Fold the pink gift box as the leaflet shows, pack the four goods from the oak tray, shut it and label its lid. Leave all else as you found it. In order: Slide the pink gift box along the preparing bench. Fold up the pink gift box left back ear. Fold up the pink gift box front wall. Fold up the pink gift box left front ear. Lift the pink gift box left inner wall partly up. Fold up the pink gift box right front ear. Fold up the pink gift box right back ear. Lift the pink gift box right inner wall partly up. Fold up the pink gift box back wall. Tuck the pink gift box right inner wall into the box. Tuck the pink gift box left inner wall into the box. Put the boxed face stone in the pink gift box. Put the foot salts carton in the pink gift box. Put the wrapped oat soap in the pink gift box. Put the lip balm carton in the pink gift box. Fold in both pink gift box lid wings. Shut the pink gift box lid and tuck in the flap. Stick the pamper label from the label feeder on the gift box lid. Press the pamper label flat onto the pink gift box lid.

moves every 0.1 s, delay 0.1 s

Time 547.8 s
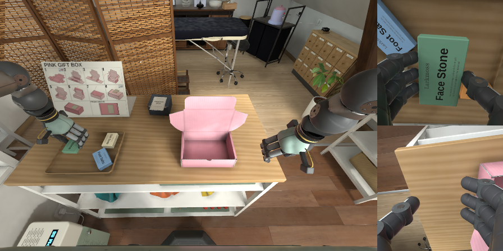C549 R578615316501598517400500503053t500464645i523534646m500534646r477534646e639533264 L381632343500600501400500505052t500536645i523466647m500466647r477466646e365542274 E500549

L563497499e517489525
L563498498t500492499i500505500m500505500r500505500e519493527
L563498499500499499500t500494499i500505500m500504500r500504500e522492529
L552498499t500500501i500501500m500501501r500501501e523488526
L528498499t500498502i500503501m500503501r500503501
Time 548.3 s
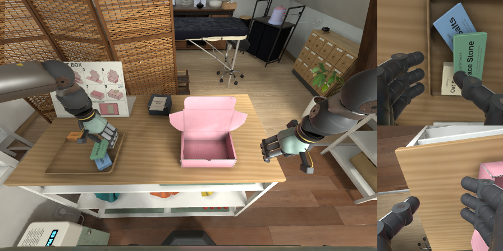C549 R578615316501599517400500503053t500464645i523534646m500534646r477534646e638533264 L418631342499600501400499504033t500525643i523473646m500474646r477474646e376535288 E500549

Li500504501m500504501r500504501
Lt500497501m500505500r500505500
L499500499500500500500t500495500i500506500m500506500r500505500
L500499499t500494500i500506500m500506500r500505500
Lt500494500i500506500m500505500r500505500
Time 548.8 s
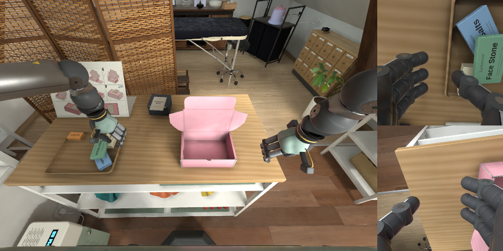C549 R578615316501598517400500503053t500464645i523534646m500534646r477534646e639533264 L422630342499600500400499503027t500523645i523477647m500478647r477478647e377534290 E500549

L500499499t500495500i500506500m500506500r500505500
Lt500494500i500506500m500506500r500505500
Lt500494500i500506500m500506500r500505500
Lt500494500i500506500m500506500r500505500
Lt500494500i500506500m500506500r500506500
